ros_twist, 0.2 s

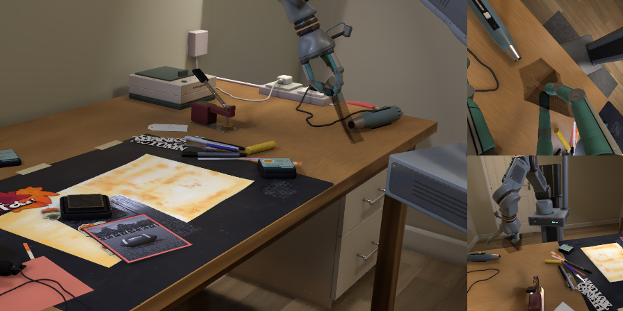R 597 -11 128, -35 -30 -89, -65 76 0, 69, tips 0 -111 126, 8 3 146, -8 3 146. Camera -719 1097 525, 80 -51 -32, -52 -85 5

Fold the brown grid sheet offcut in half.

twist: {linear: {x: 0.060, y: 0.054, z: -0.122}, angular: {x: -0.04, y: 0.06, z: 0.00}}
gripper: {position: 0.054}
thumb: {thumb_x: 0.000, thumb_y: 0.000, thumb_z: 0.000}
index: {index_x: 0.000, index_y: 0.000, index_z: 0.000}
middle: {middle_x: 0.000, middle_y: 0.000, middle_z: 0.000}
